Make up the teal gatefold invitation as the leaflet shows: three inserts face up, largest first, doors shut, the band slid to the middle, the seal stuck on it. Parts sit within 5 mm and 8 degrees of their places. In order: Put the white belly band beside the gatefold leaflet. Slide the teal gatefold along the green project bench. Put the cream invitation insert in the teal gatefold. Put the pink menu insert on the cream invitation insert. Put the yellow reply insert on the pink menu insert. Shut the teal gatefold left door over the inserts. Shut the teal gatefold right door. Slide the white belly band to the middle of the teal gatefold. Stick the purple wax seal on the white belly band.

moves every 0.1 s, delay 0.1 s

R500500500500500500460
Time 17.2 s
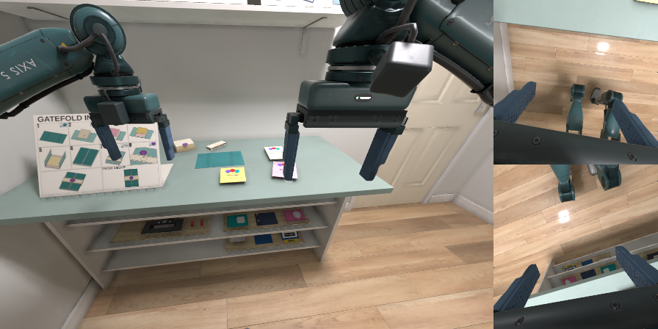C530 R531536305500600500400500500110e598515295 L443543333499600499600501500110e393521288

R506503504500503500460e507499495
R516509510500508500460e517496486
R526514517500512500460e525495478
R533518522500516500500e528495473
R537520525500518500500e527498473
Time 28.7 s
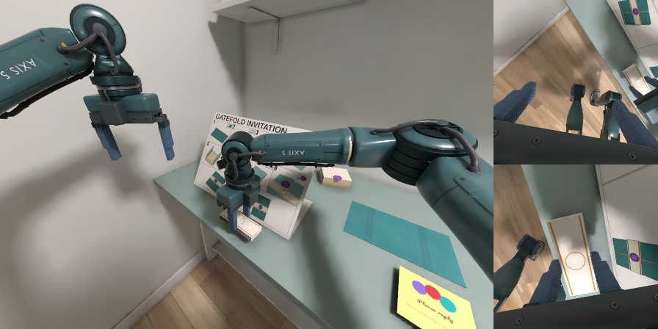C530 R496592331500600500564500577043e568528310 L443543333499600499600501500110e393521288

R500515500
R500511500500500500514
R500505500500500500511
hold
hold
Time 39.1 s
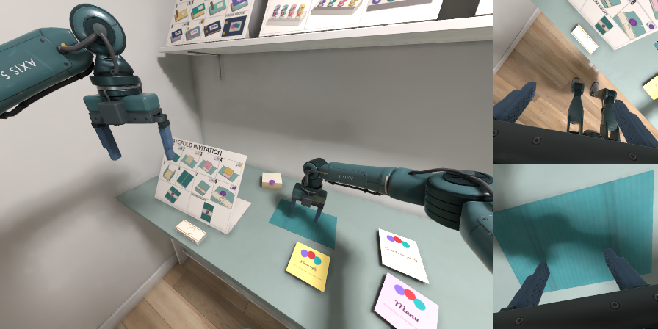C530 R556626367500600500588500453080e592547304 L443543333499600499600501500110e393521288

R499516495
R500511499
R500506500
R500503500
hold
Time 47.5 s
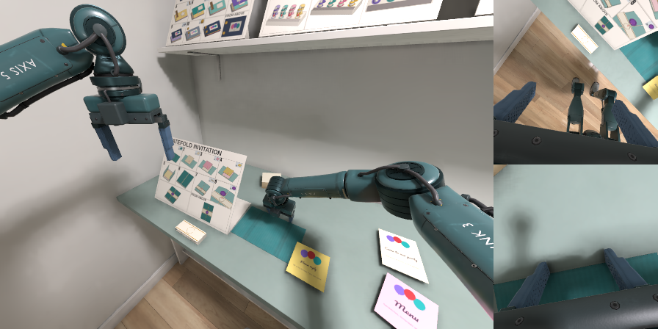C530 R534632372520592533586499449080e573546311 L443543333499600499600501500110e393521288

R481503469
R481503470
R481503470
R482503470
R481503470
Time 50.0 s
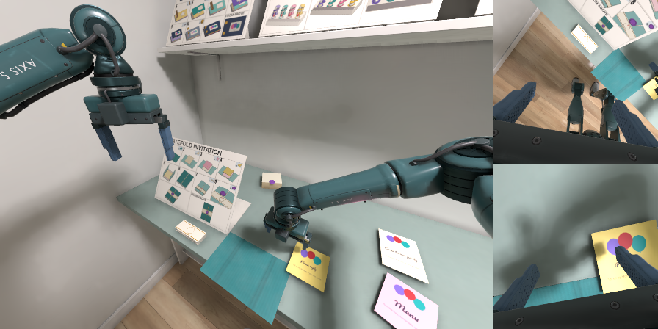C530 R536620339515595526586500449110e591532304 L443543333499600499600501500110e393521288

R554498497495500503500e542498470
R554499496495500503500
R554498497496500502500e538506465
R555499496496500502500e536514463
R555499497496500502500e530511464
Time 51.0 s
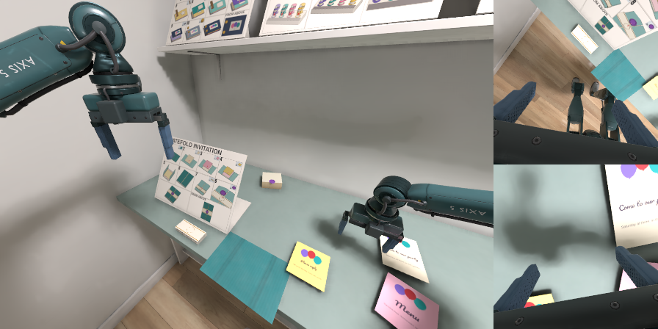C530 R594618335506599509586500449110e627537269 L443543333499600499600501500110e393520288

R553502497496500503500e506501486
R552502496496500502500e504501491
R544501497496500501500
R533502497497500501500
R518500499
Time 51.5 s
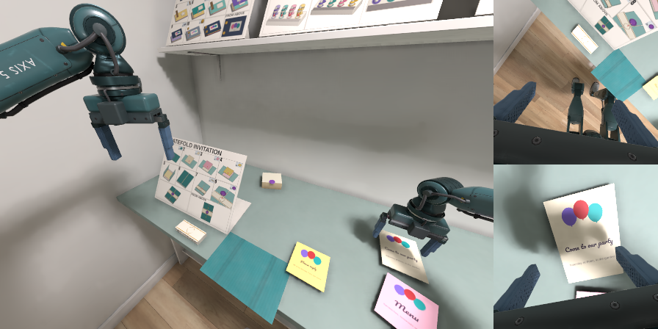C530 R621620333501600501586500449110e631540262 L443543333499600499600501500110e393521288

R506500500
hold
hold
R500508500
R500515500
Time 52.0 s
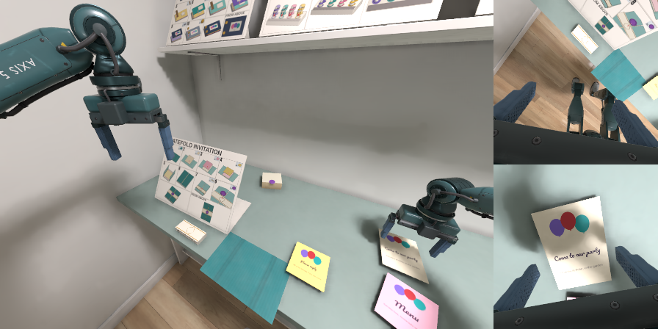C530 R626620333501600501586500449110e631540261 L443543333499600499600501500110e393521288

R500519500
R500518500
R499515500e499507504
R500511500e500506502
R500506500
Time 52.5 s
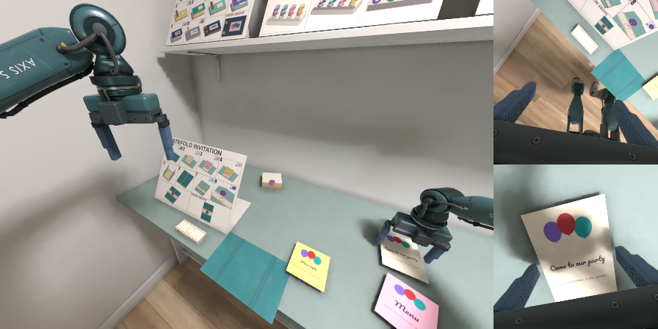C530 R626628333501600500586500449110e630542264 L443543333499600499600501500110e393520288

hold
hold
R500500500500500500493
hold
hold
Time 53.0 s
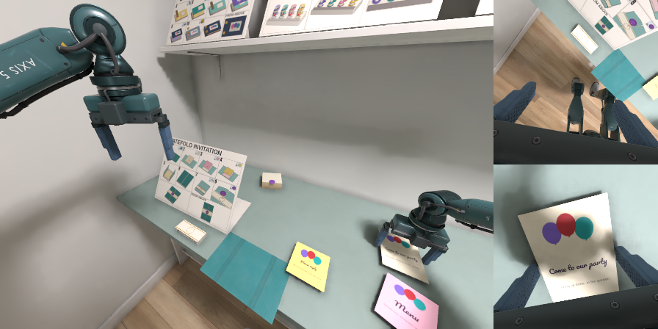C530 R626630333501600501586500449106e630543264 L443543333499600499600501500110e393521288

hold
hold
R500500500500500500497
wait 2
R498487500
R493475500
R477473500
R460479499
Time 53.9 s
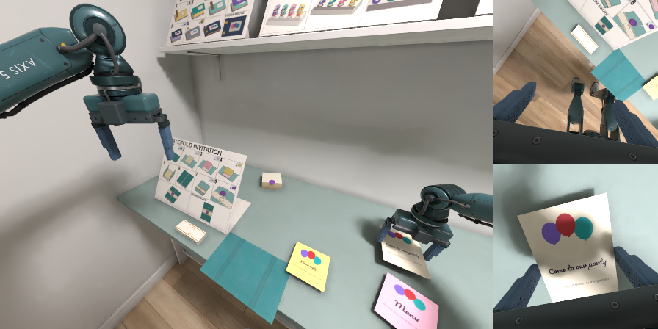C530 R624623333501600501586500449105e631542262 L443543333499600499600501500110e393521288

R450486499
R447493498
R447497498499500500500
R446498498e490493521
R446499498e487493525
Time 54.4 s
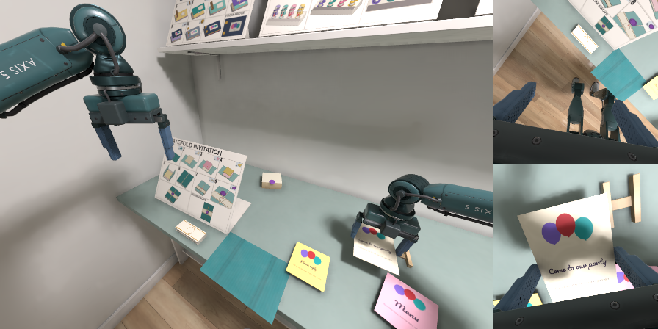C530 R597618332501600500586499449105e629540266 L443543333499600499600501500110e393521288

R446498498e486495525
R446499498e483496527
R446499498e480497529
R447500498e477497530
R447501498500500501500e473496531
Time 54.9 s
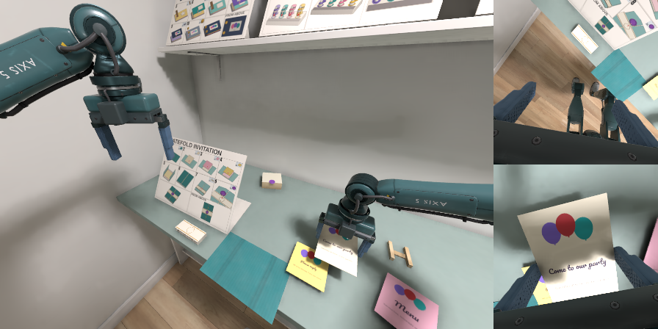C530 R567617331501600500586499449105e620537280 L443543333499600499600501500110e393521288

R447503498e470498531
R446504498
R446505499
R447504499
R447505498499500501500
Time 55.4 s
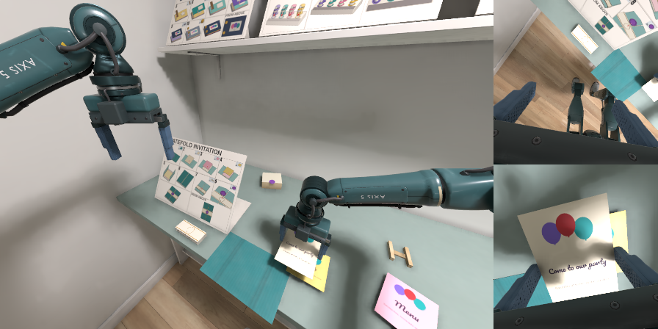C530 R539619330501600500586499449105e604537297 L443543333499600499600501500110e393520288

R447505498
R447505498
R449504499
R457504499e462502512
R467503499
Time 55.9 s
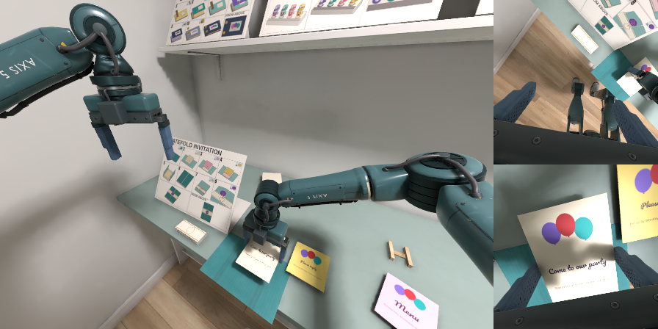C530 R511622329500600499586499449105e581540309 L443543333499600499600501500110e393520288

R483501499
hold
hold
hold
hold
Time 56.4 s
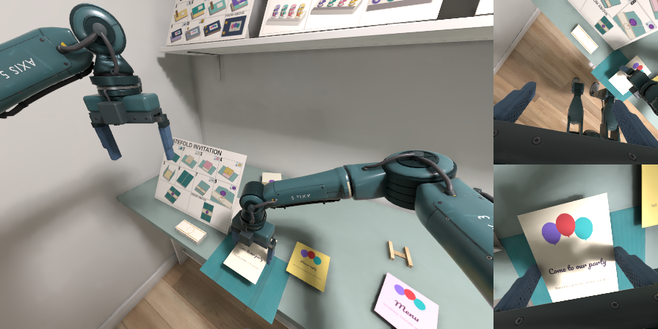C530 R505622328500600500586500449105e573541311 L443543333499600499600501500110e393521288

R495507494
R491514488
R490519485
R492519487
R495517491
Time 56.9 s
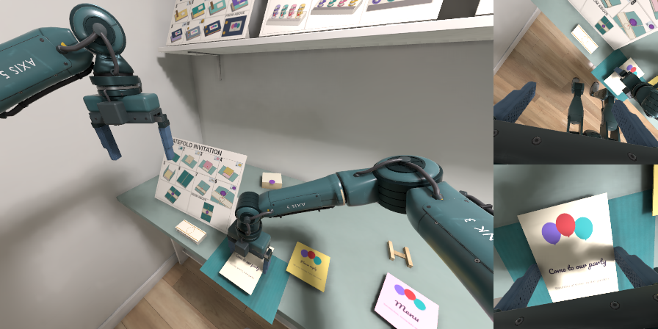C530 R501628324500600500586500449105e570543311 L443543333499600499600501500110e393521288

R498512497500500500505
R500507499
hold
hold
R503486500
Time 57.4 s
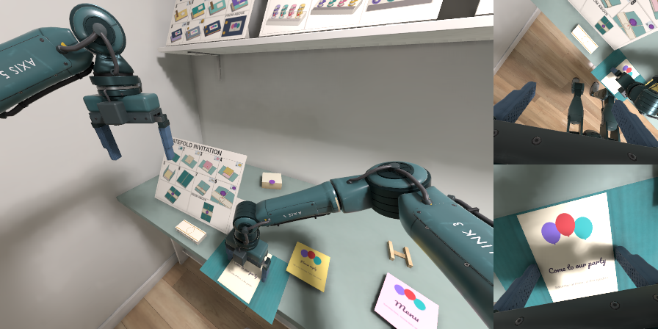C530 R500633322500600500586500449110e568547311 L443543333499600499600501500110e393521288

R508473498
R523471493500502500500
R538477487499504501500
R549485484499505501500
R552491483499505500500
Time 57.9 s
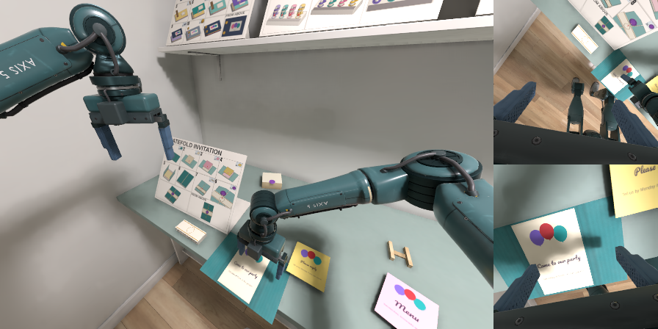C530 R512621318499600499584500445110e580539309 L443543333499600499600501500110e393521288

R552496482499505500500e550491475
R553497482499505500500e550492470
R553497483498504500500e550496465
R553497483498504500500e547499460
R554499484499505500500e544501455
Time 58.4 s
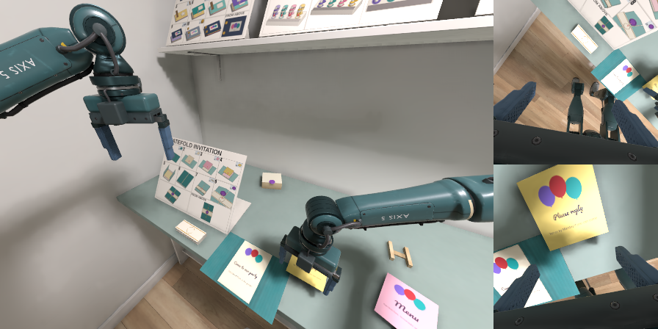C530 R541619309498600498579500438110e607536294 L443543333499600499600501500110e393521288

R554499485499505500500
R554500485499504500500
R554501485499504500500
R553501487499505501500
R554502488499505500500
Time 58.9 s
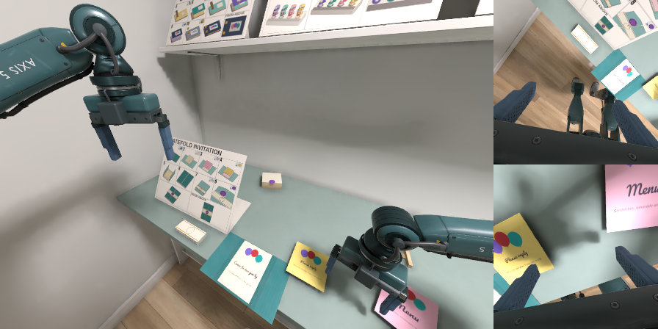C530 R569618301496600497573500432110e629539266 L443543333499600499600501500110e393521288

R555502487499505500500
R553502488499504500500
R544502490499504500500
R533502492499503500500
R518501496
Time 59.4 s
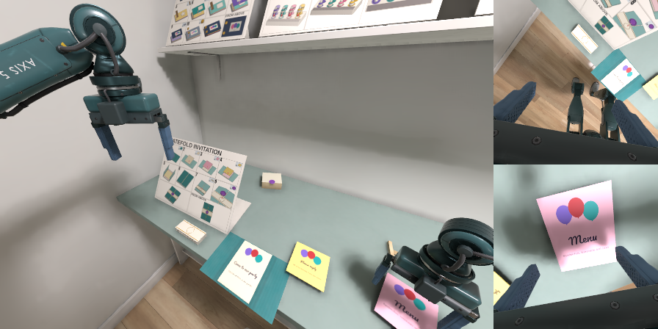C530 R596619295494600495567500426110e636546236 L443543333499600499600501500110e393521288

hold
hold
hold
R500508500
R501516500
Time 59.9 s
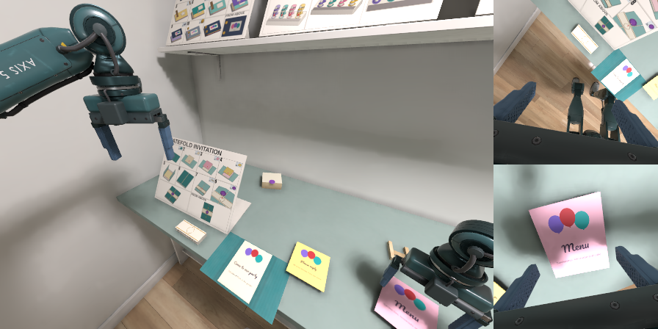C530 R598620294495600495567500426110e636547232 L443543333499600499600501500110e393521288

R501519501
R500518501
R500515500
R500511500
hold
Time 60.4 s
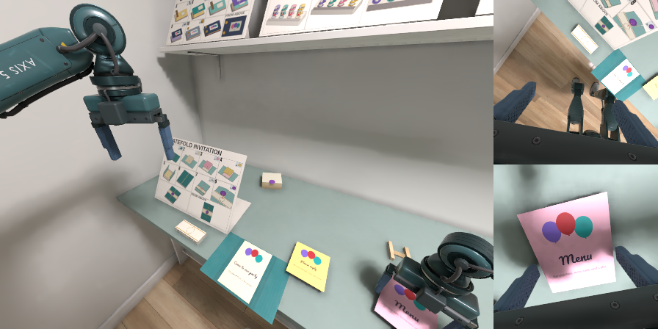C530 R599629294495600495567500426110e636546236 L443543333499600499600501500110e393521288

R500502500
hold
R500500500500500500493
hold
hold
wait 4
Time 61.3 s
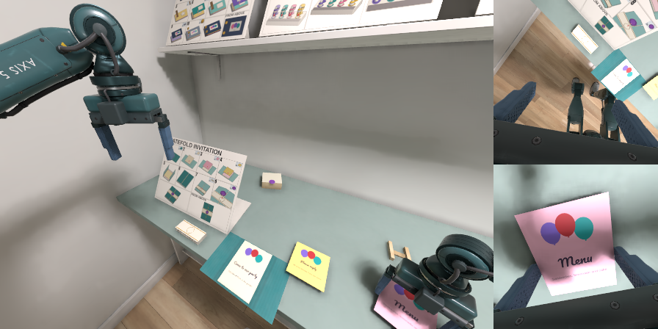C530 R599630295495600495567500426106e636546236 L443543333499600499600501500110e393521288

hold
R500500500500500500497
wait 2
R498487501
R492475503
R476473508500498500500
R461479513500496499500
R452487517500495500500
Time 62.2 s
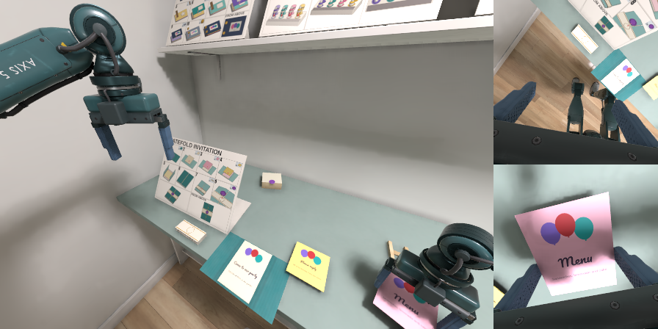C530 R594622296495600495568500426105e636546238 L443543333499600499600501500110e393521288

R449494518500495500500
R448497518500496500500
R448498518500496500500
R448498518500495501500
R449499518500495501500
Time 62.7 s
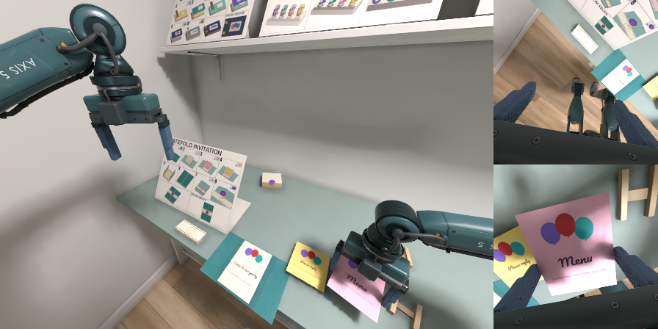C530 R567618305496600495574499432105e629541267 L443543333499600499600501500110e393521288

R449501518500496501500e464495550
R448502518500496500500
R449503518500495500500
R449504517500495501500
R449505518501495501500
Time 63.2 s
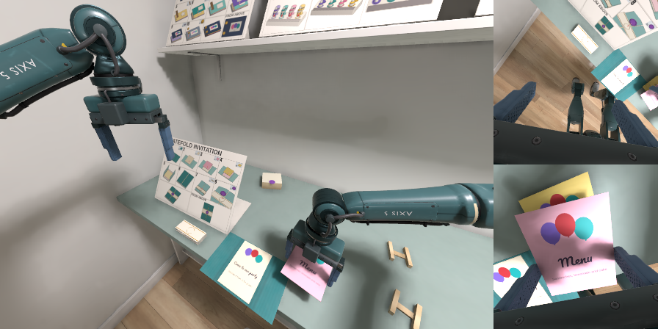C530 R540619315497600494579499439105e609540293 L443544333499600499600501500110e393521288

R449505518501496500500
R449506517500496500500
R451505517500496501500
R459505515501496501500e460504514
R469503511501497500500
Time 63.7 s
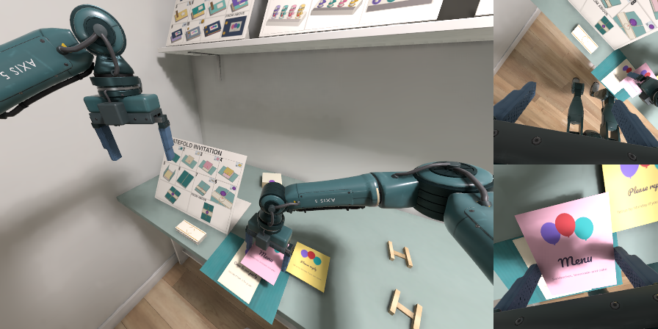C530 R512622324497600493584499446105e583545308 L443544333499600499600501500110e393521288

R484502507
R495500503
hold
hold
R500500500
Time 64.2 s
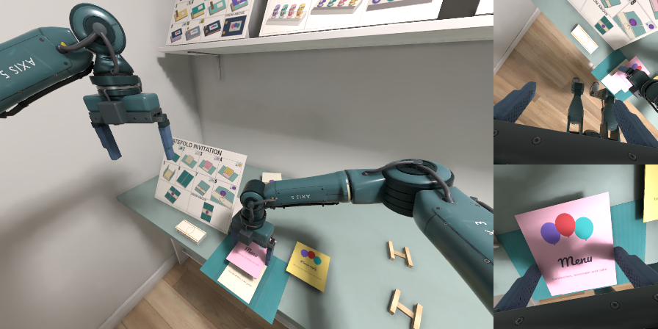C530 R503622327497600494585499448105e574545310 L443543333499600499600501500110e393520288

hold
R498504495
R494510488500499500500
R491515483
R490517482
R493517486
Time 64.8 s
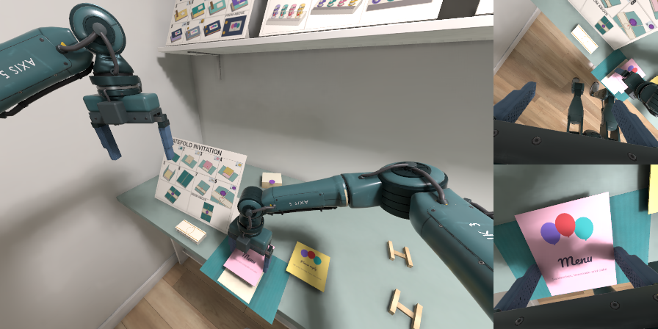C530 R501626323497600494586499449105e573547311 L443543333499600499600501500110e393521288

R497515493
R499510499500500500505
hold
hold
hold
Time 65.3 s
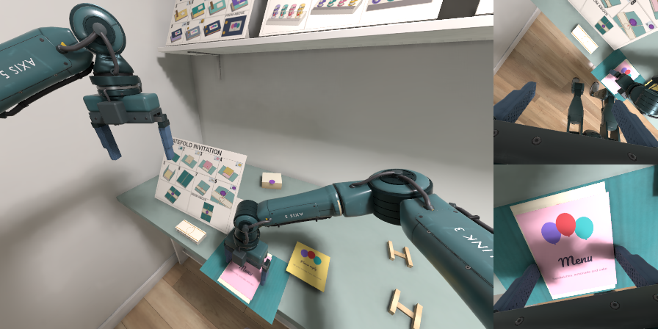C530 R499632319497600494586499449110e570550311 L443543333499600499600501500110e393521288

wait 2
R502488500
R506476500
R520472501501500500500
R535476503
R546483504501500499500
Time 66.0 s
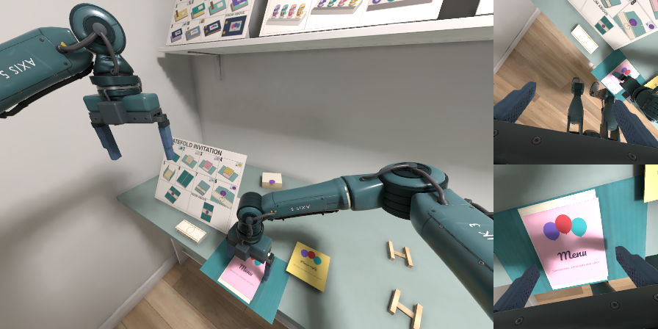C530 R503624319497600495586500449110e575545310 L443543333499600499600501500110e393521288

R549490504502500499500
R551495503502500499500e541490481
R551497503502500499500
R550499504
R549501504501500499500
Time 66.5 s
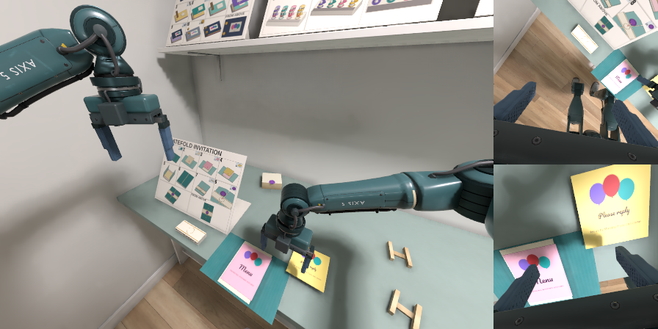C530 R529619322498600498586501449110e598540301 L443544333499600499600501500110e392521288

R541503503501500499500
R530504502501501499500
R516503501
hold
hold
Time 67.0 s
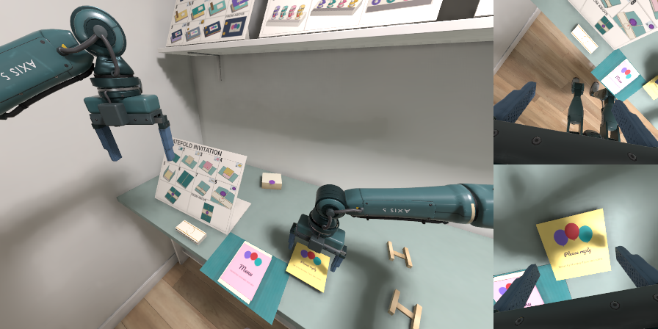C530 R548620323499600500585501448110e612541290 L443544333499600499600501500110e392521288

hold
R500508500
R500515500
R500518500500500499500
R500517500
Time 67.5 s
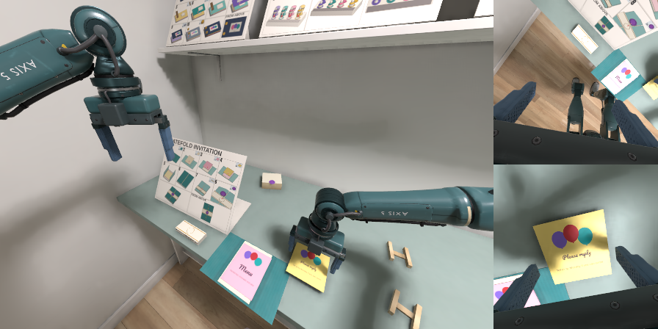C530 R548624323499600500585500448110e611542291 L443544333499600499600501500110e392521288

R500515500
R500511499e497502503
R500506500
hold
hold
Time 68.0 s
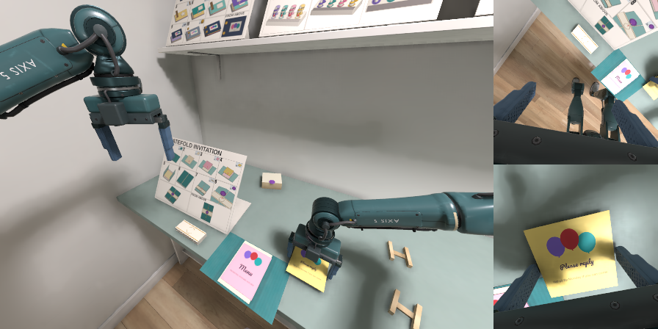C530 R548630323500600500585500448110e610544293 L443544333499600499600501500110e393521288

R500500500500500500493
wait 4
R500500500500500500497
hold
hold
R499489500
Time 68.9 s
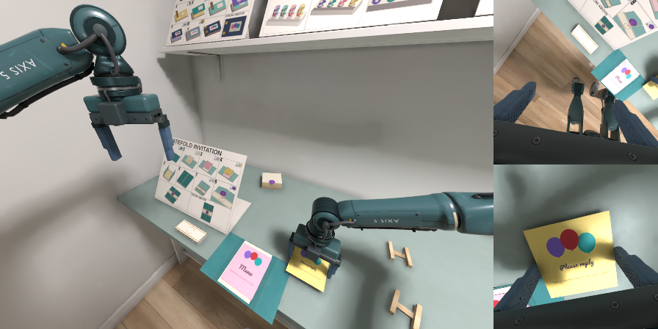C530 R548630323500600500585500448105e610544293 L443544333499600499600501500110e393521288

R495477500
R483473502
R469475504500499500500
R459483505
R454491505
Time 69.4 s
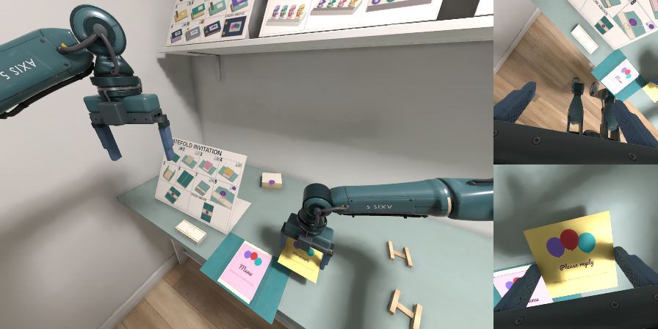C530 R539619324500600500586500449105e606540295 L443544333499600499600501500110e393521288

R452498505e460498524
R452501505
R453505506
R456509505
R464509504
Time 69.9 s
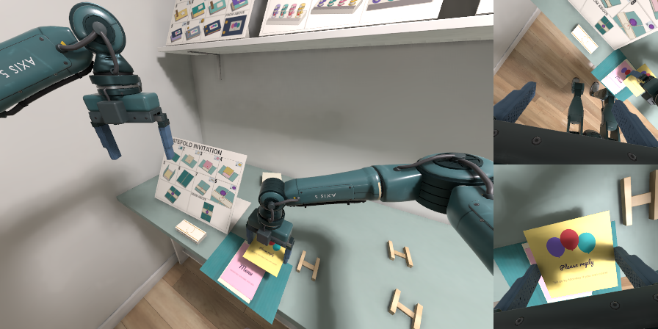C530 R513619327501600500586499449105e585540307 L443543333499600499600501500110e393520288

R474507503
R486504502
hold
hold
hold
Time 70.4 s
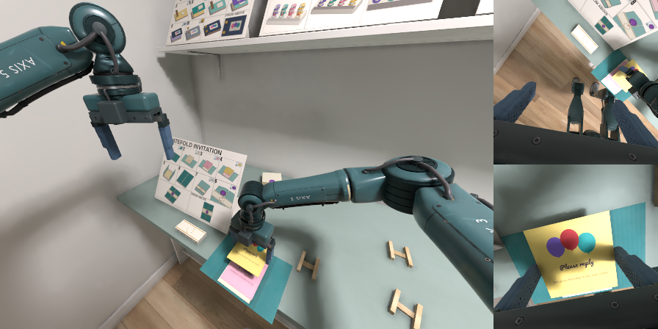C530 R504622328500600500586500449105e573543311 L443543333499600499600501500110e393520288

hold
R496507494
R493514487
R492519485
R492519487
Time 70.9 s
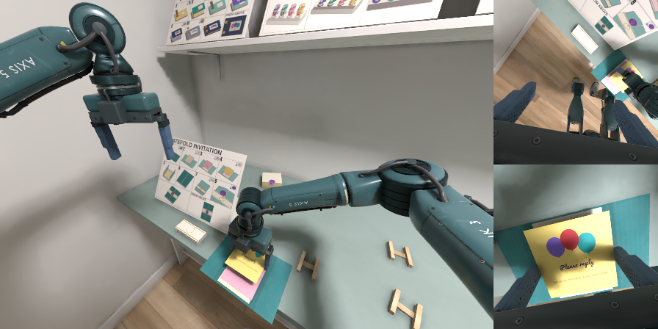C530 R502625324500600500586500449105e572545311 L443543333499600499600501500110e393520288

R495516492
R498512497500500500505
R500506500
hold
hold
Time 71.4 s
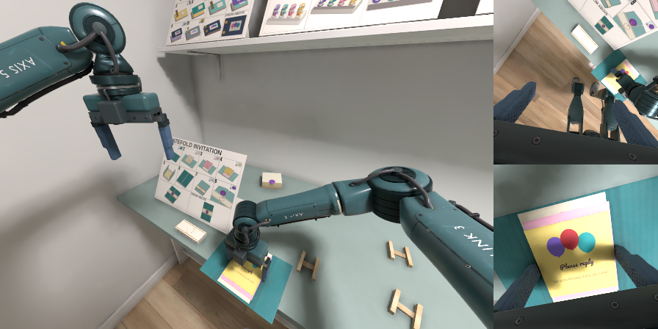C530 R500632322500600500586500449110e570549311 L443543333499600499600501500110e393520288

hold
R500500500
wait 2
R500493500500500500460 L506512498500503500460e498498498
R500484500500500500460 L513526495500505500460e496496495
R502476500500500500460 L519538493500507500460e497500497
R506474498500500500460 L522544492500509500460e499509503
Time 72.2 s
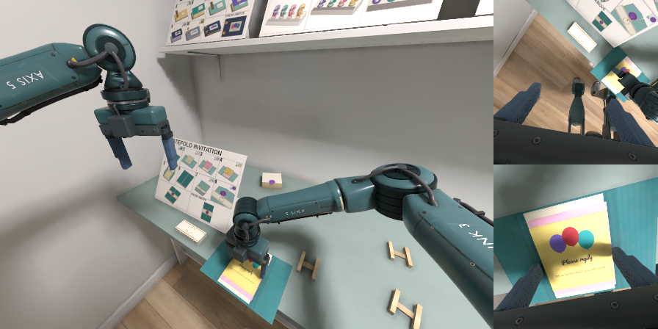C530 R500628322500600500586500449096e570547311 L446551331499600499600501496092e392520287

R517481495500500500460 L524548491500510500462e501515507
R529492492500500500468 L525549491500510499500e503517509
R535499490 L524550492500510499500
R535501490 L522550494500511500500
R534502490 L520551497501510500500
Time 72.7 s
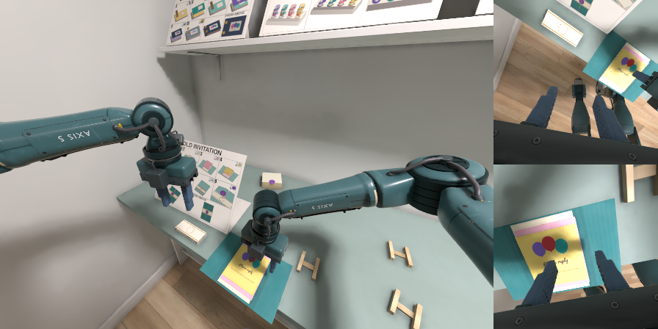C530 R513621318500600501586501449051e582542308 L459577327499600499597500477050e393527291

R533502491e528496487 L519552499500510499500
R528502492e523496488 L516552501500510499500
R521502494e519496490 L515552503500510500500
R511501497e509499495 L514552504501510500500e513528509
L513551504501510499500e514529509
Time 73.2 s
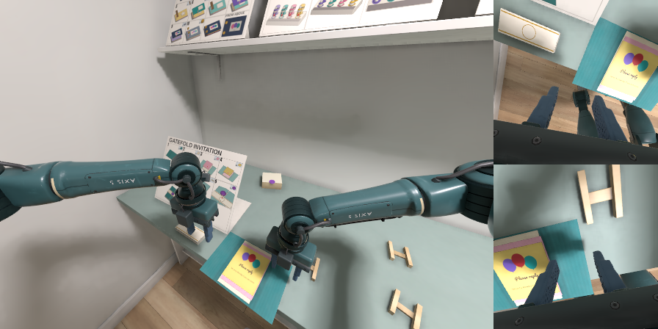C530 R528622314500600500586500449050e597540302 L468605327499600499591500459050e399540298

R500500499 L510544503500508499500
L508532503500506500500
L505518502
L502505501501501500500
hold
